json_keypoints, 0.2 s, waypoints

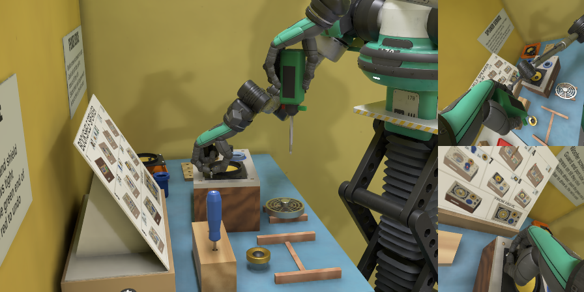R 487 -189 144, 0 0 -100, 66 -75 0, 0, tips 17 35 107, 19 54 108, 7 43 67, -10 41 60, -21 40 54. L 417 28 395, 0 0 -100, -48 88 0, 36, tips 16 -21 124, 22 -72 126, 4 -72 125, -12 -68 121, -28 -66 109. Base. Camera 1107 858 593, -50 -81 -30, -85 53 -2
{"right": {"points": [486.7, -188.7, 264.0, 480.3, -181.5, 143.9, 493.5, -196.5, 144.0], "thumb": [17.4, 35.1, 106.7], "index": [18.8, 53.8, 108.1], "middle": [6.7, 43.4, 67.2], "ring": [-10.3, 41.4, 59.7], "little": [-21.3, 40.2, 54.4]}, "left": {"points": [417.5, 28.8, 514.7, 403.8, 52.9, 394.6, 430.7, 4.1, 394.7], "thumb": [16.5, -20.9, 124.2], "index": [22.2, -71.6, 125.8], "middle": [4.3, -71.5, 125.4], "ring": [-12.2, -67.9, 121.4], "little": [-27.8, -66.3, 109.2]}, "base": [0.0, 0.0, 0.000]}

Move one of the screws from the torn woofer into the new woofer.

{"right": {"points": [486.4, -188.8, 263.8, 480.2, -181.5, 143.8, 493.4, -196.6, 143.9], "thumb": [17.7, 38.3, 105.3], "index": [18.8, 51.2, 106.9], "middle": [6.6, 44.0, 66.8], "ring": [-9.7, 41.8, 58.7], "little": [-21.2, 40.4, 54.0]}, "left": {"points": [416.5, 28.5, 516.0, 406.6, 46.9, 396.1, 425.9, 10.6, 396.0], "thumb": [17.7, -58.9, 110.3], "index": [21.0, -50.6, 119.8], "middle": [4.3, -57.8, 120.6], "ring": [-11.4, -62.5, 119.4], "little": [-27.7, -66.2, 109.1]}, "base": [-0.2, 0.0, 0.000]}
